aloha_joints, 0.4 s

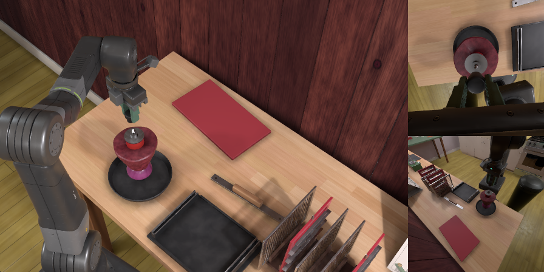R joints -25 9 90 0 80 -143, 423 96 312, 0 0 -100, -21 -98 0, 28. Torso joints 471. Base. Camera -244 -587 1420, 51 34 -79, 56 -83 0
[-0.433, 0.165, 1.571, -0.002, 1.401, -2.497, 0.26, 0.471, 0.000, 0.000, 0.000]

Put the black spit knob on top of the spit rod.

[-0.434, 0.185, 1.620, -0.002, 1.332, -2.496, 0.00, 0.471, 0.000, 0.000, 0.000]
